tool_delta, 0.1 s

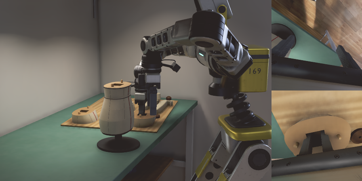R 26 484 1735, 0 100 0, 19 0 98, 22. L 52 326 1290, 0 100 0, 4 0 -100, 110. Base. Camera 524, 0 20 98, 100 0 0

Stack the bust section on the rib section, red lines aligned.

R500500498500500500506 B500500500
